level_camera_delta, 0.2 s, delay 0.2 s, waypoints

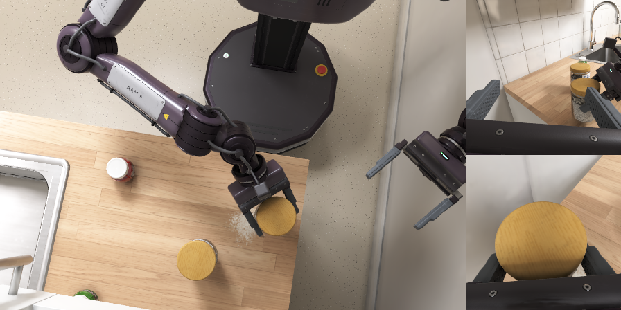R 84 980 5, 40 62 -67, -86 0 -52, 79. L 288 831 41, -77 7 -64, -61 21 76, 110. Camera 1981, -1 99 14, 100 1 0

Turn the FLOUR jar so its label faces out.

R500499501499535500489 L500500500500500500500
